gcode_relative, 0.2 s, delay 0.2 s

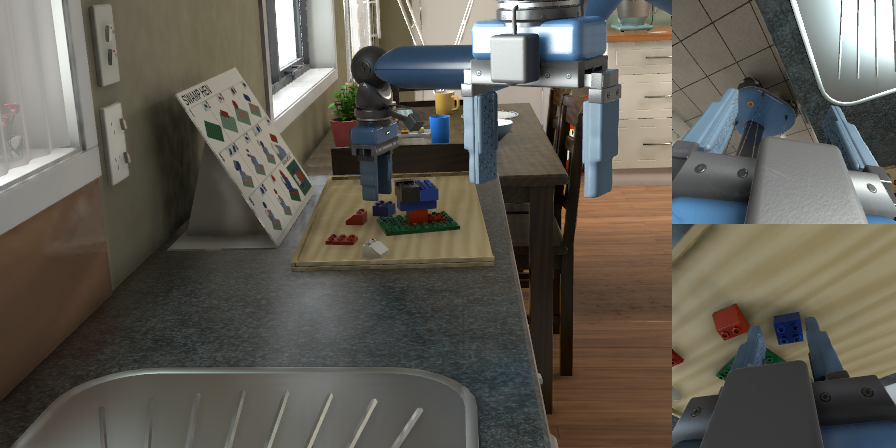R 392 -661 953, 0 -1 -100, -80 -60 0, 45. L 687 222 1175, 0 0 -100, 41 -91 0, 94. Base. Camera 1141 839 1342, -39 -88 -26, -91 42 -6

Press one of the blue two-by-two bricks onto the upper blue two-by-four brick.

T1 G91 G1 X-1.4 Y0.5 Z-10.6
